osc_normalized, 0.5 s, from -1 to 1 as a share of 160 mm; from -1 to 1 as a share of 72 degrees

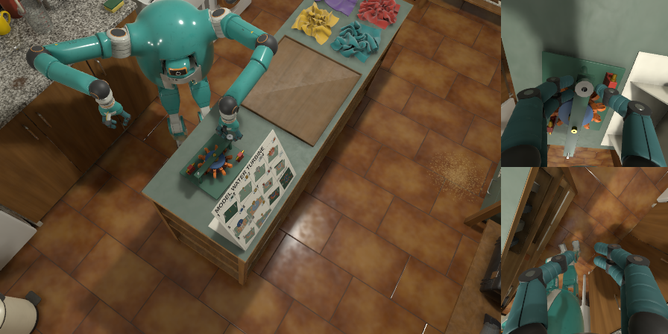R 387 -312 175, 1 0 -100, -18 -98 0, 28, tips 0 -23 145, 12 22 147, -12 22 147. L 548 134 127, 0 0 -100, 69 72 0, 31, tips 0 25 145, 12 -24 146, -12 -23 146. Base. Camera 1327 -32 1520, -40 14 -91, 28 96 2

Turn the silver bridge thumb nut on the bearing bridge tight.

[0.000, 0.000, 0.000, 0.000, 0.000, 0.000, 0.55, 0.000, 0.000, 0.000, 0.000, 0.000, 0.000, 0.000, 0.000, 0.000, -0.001, -0.001, -0.002, -0.003, -0.001, 0.704, 0.51, 0.000, 0.000, 0.000, 0.000, 0.000, 0.000, 0.000, 0.000, 0.000, 0.000, 0.000, 0.000]
